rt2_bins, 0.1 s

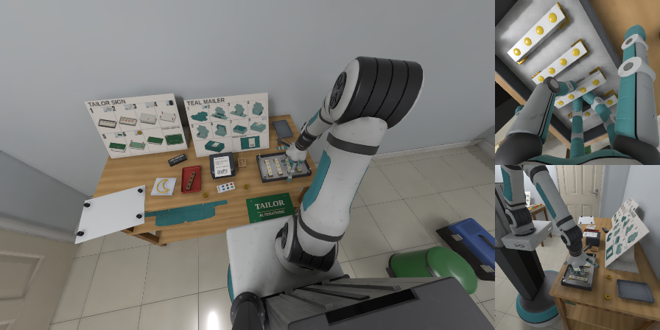R 467 -144 829, 8 16 -98, -2 -99 -16, 17, tips 0 -16 146, 100 -32 140, 10 13 147, -10 13 146, -100 -33 140. Base. Head -11 55. Camera 12 171 1547, 56 -11 -82, -20 -98 0

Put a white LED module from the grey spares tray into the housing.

0 127 129 127 128 130 128 252 128 128 128 128 128 128 128 128 128 128 128 128 128 128 128 128 128 128 128 128
